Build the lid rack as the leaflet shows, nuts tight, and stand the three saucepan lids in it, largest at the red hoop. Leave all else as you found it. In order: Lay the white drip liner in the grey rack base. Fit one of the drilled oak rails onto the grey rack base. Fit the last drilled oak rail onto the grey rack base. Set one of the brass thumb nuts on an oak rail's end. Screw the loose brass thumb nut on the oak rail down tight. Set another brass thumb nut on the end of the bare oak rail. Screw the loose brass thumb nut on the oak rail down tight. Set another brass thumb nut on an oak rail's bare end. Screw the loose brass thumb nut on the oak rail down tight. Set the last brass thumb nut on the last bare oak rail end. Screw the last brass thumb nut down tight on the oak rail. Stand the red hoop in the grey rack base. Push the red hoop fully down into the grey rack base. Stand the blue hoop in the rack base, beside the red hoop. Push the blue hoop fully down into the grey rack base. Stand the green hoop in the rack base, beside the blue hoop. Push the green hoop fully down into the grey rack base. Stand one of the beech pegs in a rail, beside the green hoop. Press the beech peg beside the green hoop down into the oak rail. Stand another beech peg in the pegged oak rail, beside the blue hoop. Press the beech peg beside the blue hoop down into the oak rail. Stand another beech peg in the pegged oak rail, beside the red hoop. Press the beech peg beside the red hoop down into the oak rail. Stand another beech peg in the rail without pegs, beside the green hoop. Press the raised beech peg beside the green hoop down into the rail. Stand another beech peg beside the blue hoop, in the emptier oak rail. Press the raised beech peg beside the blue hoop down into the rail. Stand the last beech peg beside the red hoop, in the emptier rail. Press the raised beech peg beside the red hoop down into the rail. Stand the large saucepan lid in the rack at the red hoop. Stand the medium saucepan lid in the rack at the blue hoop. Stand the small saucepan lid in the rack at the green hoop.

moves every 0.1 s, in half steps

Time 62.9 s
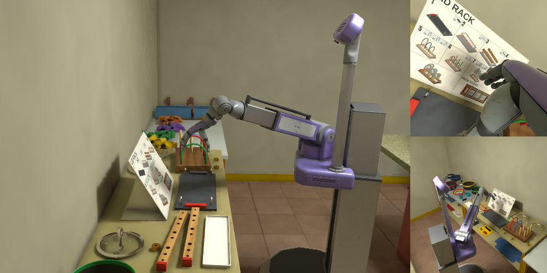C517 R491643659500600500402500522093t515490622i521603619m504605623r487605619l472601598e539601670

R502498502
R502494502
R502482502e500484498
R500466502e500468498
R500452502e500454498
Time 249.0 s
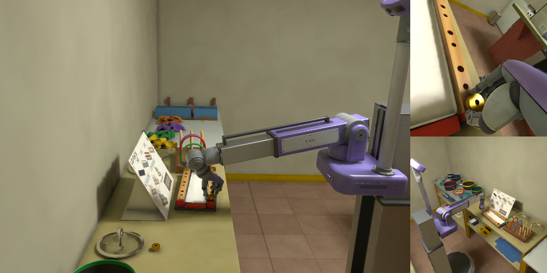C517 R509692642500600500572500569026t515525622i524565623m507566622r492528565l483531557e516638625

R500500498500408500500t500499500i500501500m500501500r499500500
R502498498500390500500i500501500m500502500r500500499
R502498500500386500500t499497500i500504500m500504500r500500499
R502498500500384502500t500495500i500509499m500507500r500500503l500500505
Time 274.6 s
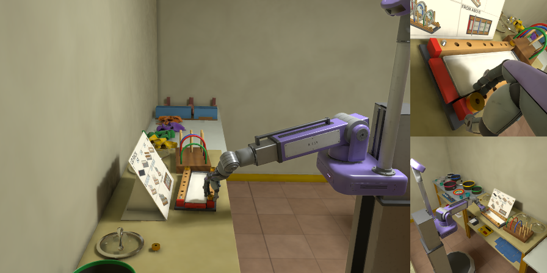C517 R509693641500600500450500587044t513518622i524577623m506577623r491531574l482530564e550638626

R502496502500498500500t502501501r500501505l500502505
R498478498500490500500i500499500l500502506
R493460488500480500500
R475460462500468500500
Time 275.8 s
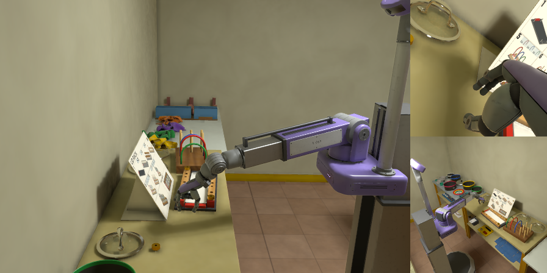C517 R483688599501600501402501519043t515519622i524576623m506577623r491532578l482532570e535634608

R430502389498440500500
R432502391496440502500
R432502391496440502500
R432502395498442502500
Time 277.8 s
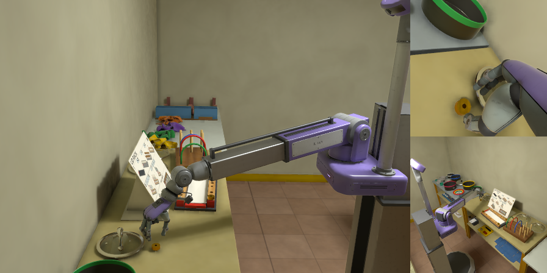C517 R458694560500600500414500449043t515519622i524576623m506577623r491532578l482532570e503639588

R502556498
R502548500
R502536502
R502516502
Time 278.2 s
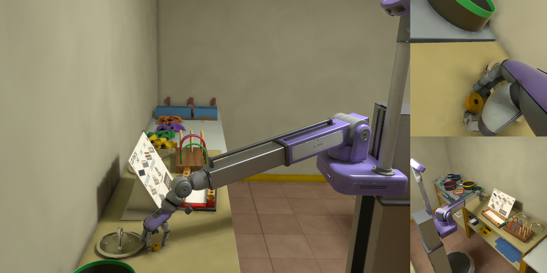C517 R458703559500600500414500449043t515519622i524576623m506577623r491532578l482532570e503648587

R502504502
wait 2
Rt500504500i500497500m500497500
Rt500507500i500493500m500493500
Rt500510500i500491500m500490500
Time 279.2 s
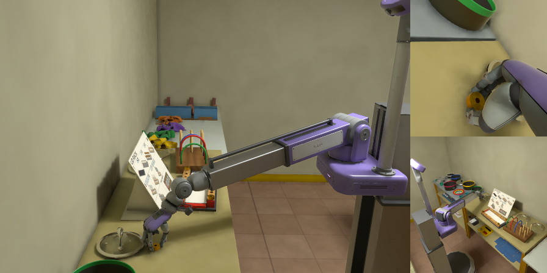C517 R458704559500600500414500449026t515528622i524568623m506568623r491531577l482532569e503649587

Rt501510497i499495499m500495498r500499496l502499496
R502486506502498500500t501510497i499493499m500493498r500499496l501499496
R505466516502494500500i499492499r500499496l501499496
R511454543500480500500r500499496l501499496
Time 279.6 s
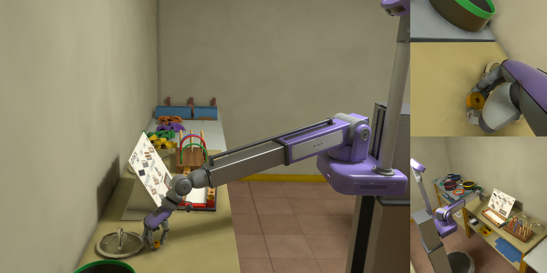C517 R459700561500600501415500447024t515528622i523568623m506567623r492530572l483530563e503646588

R518454581498460500500t501511497i499493499m500494498r500499496l501500496
R522460613500444500500i499494499r500499496
R527464626500436500500
R528466628500432500500r500499496l500500498
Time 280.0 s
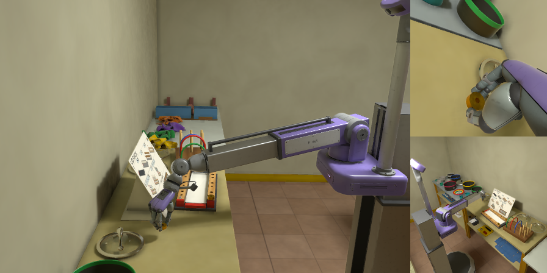C517 R463693582499600501441500419024t515528622i523567623m506567623r492529569l484531559e501640610

R528466632498430500500
R528466630498432498500r500500496l500500498
R530468632500432498500
R530472634500432498500
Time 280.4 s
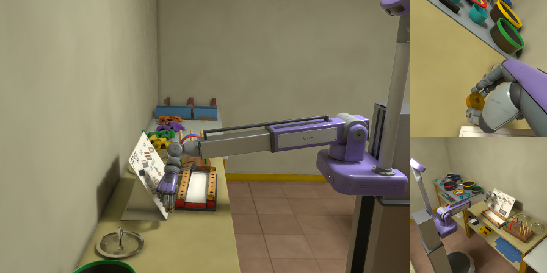C517 R468687608499600500484500401024t515528622i523567623m506567623r492528566l483531557e496635636

R530476636500430498500r500500497
R528480634500432498500
R528482632502432498500
R525486617502440498500
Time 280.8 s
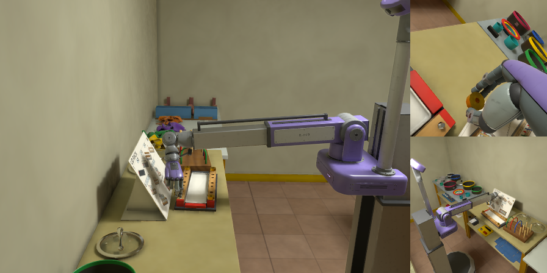C517 R473684630499600499524499403024t515528622i523567623m506567623r492528564l483531556e489632657

R519488591502454498500
R512492557502470498500
R508494529
hold
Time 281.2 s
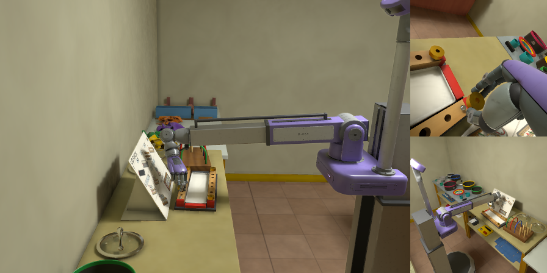C517 R476683643500600499546500411024t515528622i523567623m506567623r492528564l483531556e485630665

R502498502500500500500
hold
R500500500500498500500
R500512500502494500500
R500526498502490500500
R500532498500492500500
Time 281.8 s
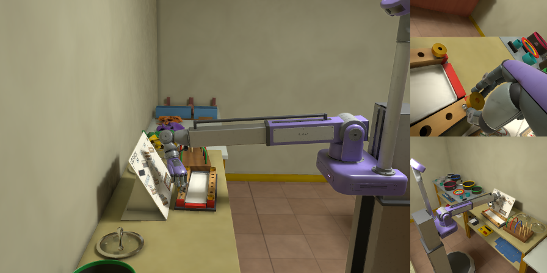C517 R476685643500600500549500413024t515528622i523567623m506567623r492528564l483531556e484633664

R500528500500494500500
R502518502
R502510502
R502504500
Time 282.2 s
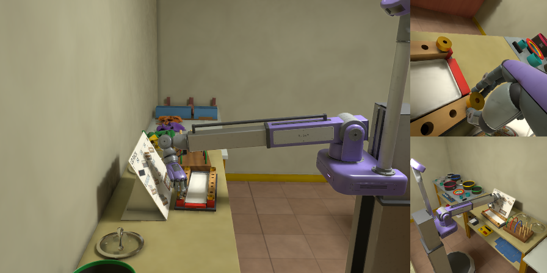C517 R475690643500600500551500414024t515528622i523567623m506567623r492528564l483531556e483637664

R502502500
hold
R502498504
R500498504
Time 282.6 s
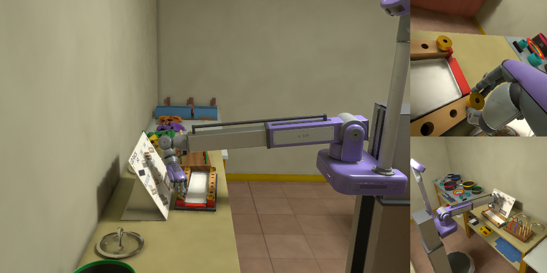C517 R476691643500600500551500414024t515528622i523567623m506567623r492528564l483531556e483637664

R498498502
R500502500
R502506500
hold
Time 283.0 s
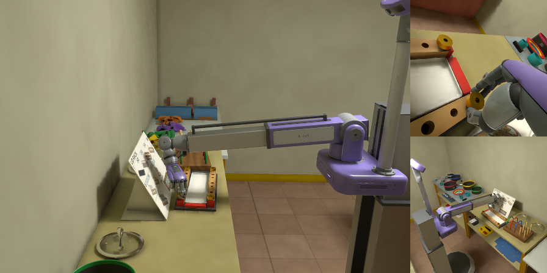C517 R475692643500600500551500414024t515528622i523568623m506567623r492528564l483531556e483638664

R502502502
R502500502t500510497r500501498
hold
hold
R504498500500544500500
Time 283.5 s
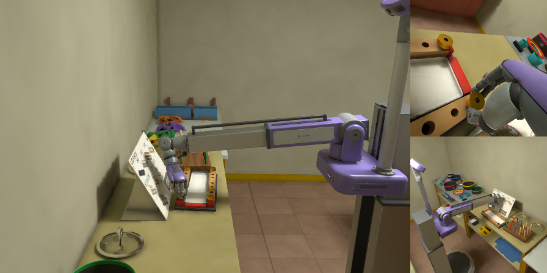C517 R475692643500600500550500413024t515528622i523568623m506567622r492529564l483531556e483638664

R504496498500588500500
R506496498500614500500
R504496498500616502500
R504496500498618502500
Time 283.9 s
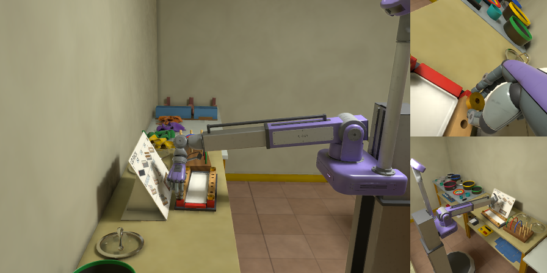C517 R476692643501600501477501403024t513527622i523566623m506566622r492529564l483531556e500638668

R502496500498618502500t504512497i500496499m499497499
R502496500500618502500
R502496500500616502500
R502496498500616502500
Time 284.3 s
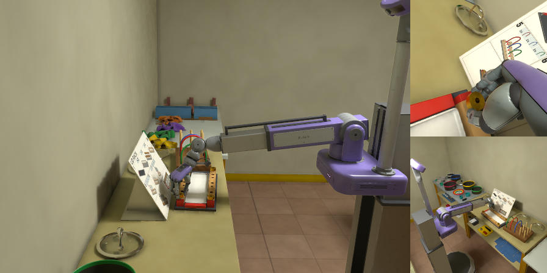C517 R476692643501600500414501449023t514528622i524567623m506566622r492529564l483531556e520637661

R502498498500614502500
R502498498502612502500
R502496498502612502500
R500496498502614502500
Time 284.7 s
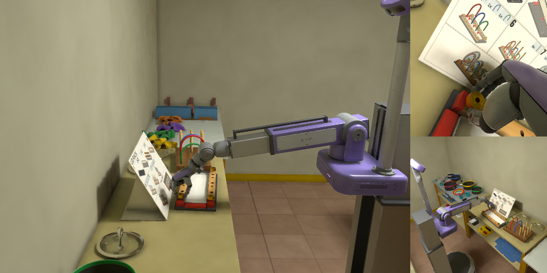C517 R476692643502600499401502513023t514529622i524567623m505567622r492529564l483531556e528637645

R500496500502616502500
R500496500504618502500t504510497i499494499
R498496500504616502500
R498496502502618500500
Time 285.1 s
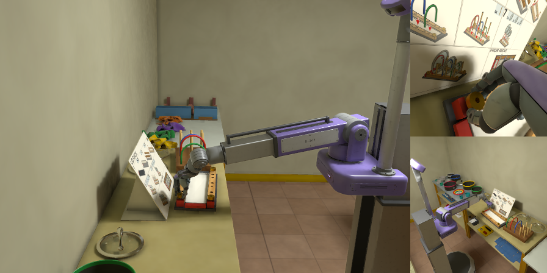C517 R476692643500600499439501579023t514528622i524567623m505566622r492529564l483531556e520638628

R500496502502618500500
R500496502502618498500
R500496502502616498500
R500496502500618498500
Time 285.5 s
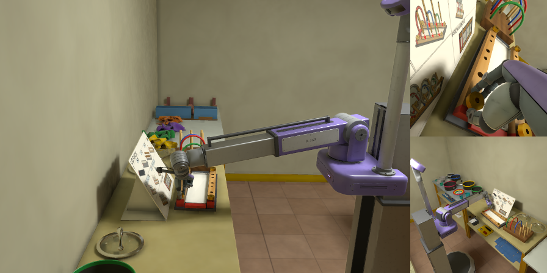C517 R476692643499600499524501597023t514528622i524567623m505566622r492529564l483531556e500638621

R502496504500616498500
R502496504502584498500
hold
R502496504500510498500
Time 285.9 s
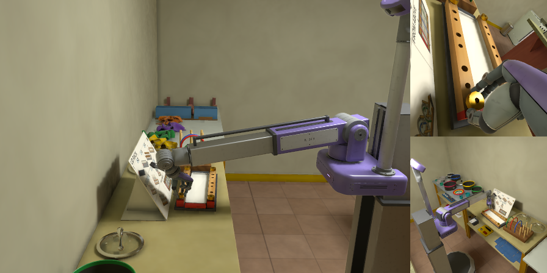C517 R476692643500600500565500576023t514528622i524567623m505566622r492529564l483531556e485638624

hold
hold
R502496504500496500500t502507498i499496499m500498499r500500499
R502496504500486500500t500501500i500499500m500499500r500500499
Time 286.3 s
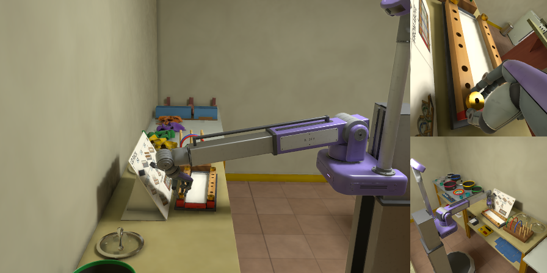C517 R476692643500600500564500577024t514528622i524567623m505566622r492529564l483531556e485638624

R500496502500450500500t500499500i500501500m500501500r499500500l499500500
R500498500500412500500r499500500l499500500
R502498498500388500500i500501500m500502500r500500499l501500500
R502498498500384502500t500499500i500501500r501500500l501500500
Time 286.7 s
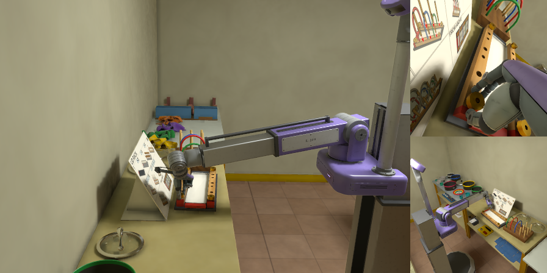C517 R475692643501600500510500600027t515526622i524568623m505568622r492529564l483530556e498638620

R502496500500384502500t500496500i500504500m500504500
R504496502500382502500t500494500i500505500m500505500r499501504l500500506
R504496502500382502500t500495500m501505500r499501506
R504498502498384502500t500498500l500501510
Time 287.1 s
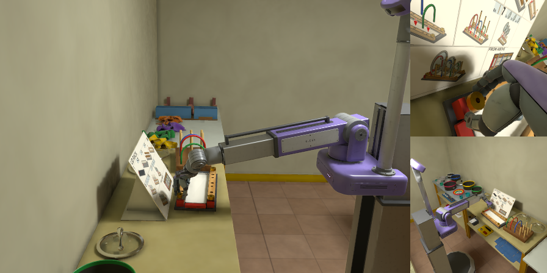C517 R476692642501600501436500576037t514521622i524573623m506573622r492530569l483530561e518638627

R504498502498384502500r500500506l500501505
R504498502498382502500t501500500r500500506l500500506
R504496504498384502500l500500505
R502496504496388502500r499501503
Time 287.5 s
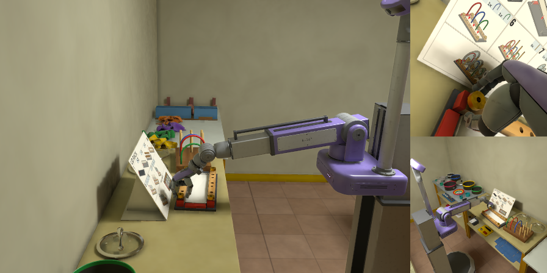C517 R476692642501600501400501507038t515521622i524574623m506574622r492530576l482530568e528637643

R500496504496390502500r499501502l500501502
R498498504496388500500l500501502
R498498504496386500500r500501501
R498496502496384500500l500501502
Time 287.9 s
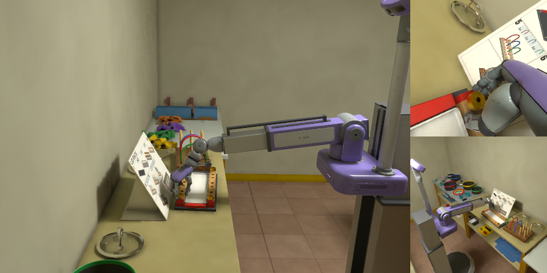C517 R476692643500600502423501437038t515521622i524574623m506574622r491531578l482531569e522638660

R500496500496382500500
R500496500496382498500
R500496502498380498500
R498496502498382498500
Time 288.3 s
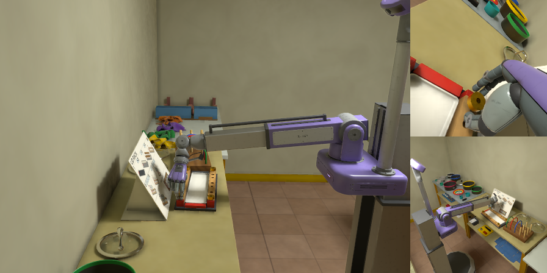C517 R476692643499600501493501400038t515521622i524574623m506574622r491532578l482532570e503638668

R498496502498384498500
R500496500498386496500
R500496500500418496500
R500496500500462496500
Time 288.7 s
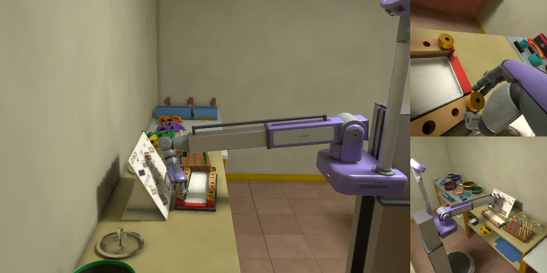C517 R475692643499600500554501416038t515521622i524574623m506574622r491532578l482532570e483638664

R502496500500490498500
hold
hold
Rt500503500i500497500m500498500
R502498500t500506500i500494500m500495500
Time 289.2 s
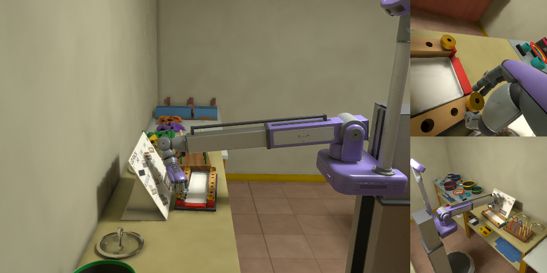C517 R476692643500600500556500417035t515522622i524572623m506573622r491532578l482532570e482638663

Rt500509500m500491500
Rt500504500i500494500m500496500
Rt500499500i500495500m500496500
Rt500502499i500499500m500499500
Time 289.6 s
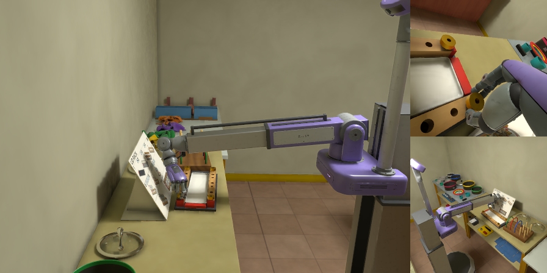C517 R476692643500600500555500417027t515525622i524566623m506567623r491532578l482532570e482638663

Rt500508498i499498499m500497499r500499498l501500499
R502498502500508500500t501511497i499497499r500499496l502499496
R502498500500544500500
R502498500500586500500i499496499m500496499r500499496l502499496
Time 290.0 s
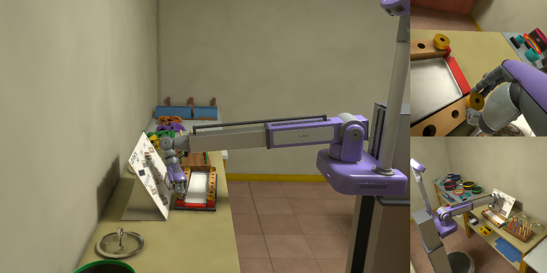C517 R476692643500600500539500408024t515527622i524566623m506567622r491531575l483531566e484638664

R502498500500610502500r500499496l501499496
R502498500500618502500t501510498i499495499r500499496l501499496
R502496500500620502500t501511497m500495498r500499496l501500496
R502498500500620502500t501512497i500494499r500499496l501500497
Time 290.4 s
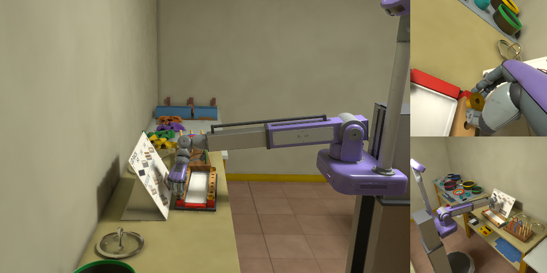C517 R476692643501600501462501408024t515527622i524566623m507567622r492529571l484530561e505638668

R500498500500618502500r500499496l501500497
R500498500500618502500i499495499r500499496
R500498500500616502500r500499496l500501498
R502498500500616504500
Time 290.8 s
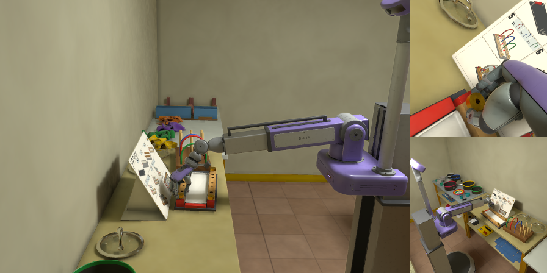C517 R476692643502600500407501463024t514527622i524565623m507567622r492528567l484530558e523638658

R500498500502614504500t503512496r500500496l500501499
R500498500502612502500
R500498502502614500500
R500498502502616500500
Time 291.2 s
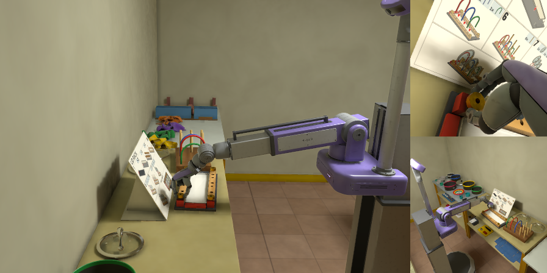C517 R476692643501600499404501529024t515528621i524566623m507567622r492528565l483531557e527637642

R500498502504620502500
R500496502504620500500
R500496502504618500500
R500498502502618500500
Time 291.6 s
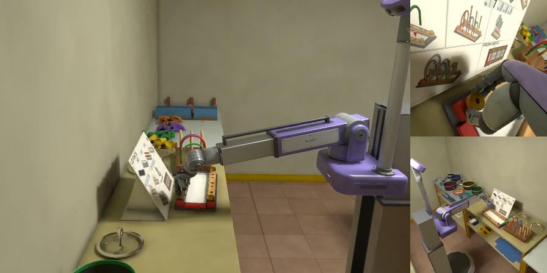C517 R476692643500600499464501593024t515528621i524566623m507567622r492528565l483531557e516638626

R500496502502620498500
R500496502502620498500
R500496502502620498500
R502496502500614498500
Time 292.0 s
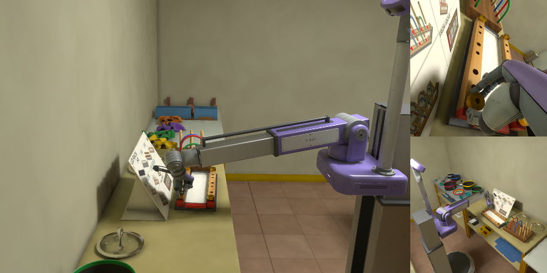C517 R475692643499600500543500590024t515528621i524566623m507567622r492528565l483531557e495638621

R502496504500582498500
R502496502500540496500
hold
hold
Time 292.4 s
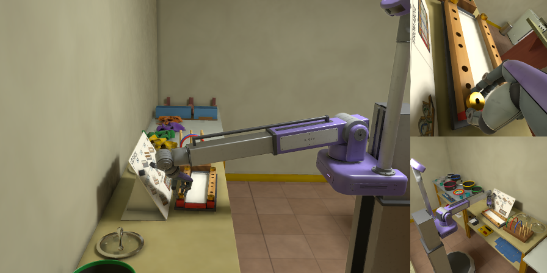C517 R476692643500600500565500576024t515528621i524566623m507567622r492528565l483531557e485639624

R502496502500500500500
hold
R502496502500498500500t501507498i500497499m499496499
R502496502500494500500t500501500i500499500m500499500r500500499
R502496502500476500500t500499500i500501500m500501500r500499500
R500498500500438500500r499500500
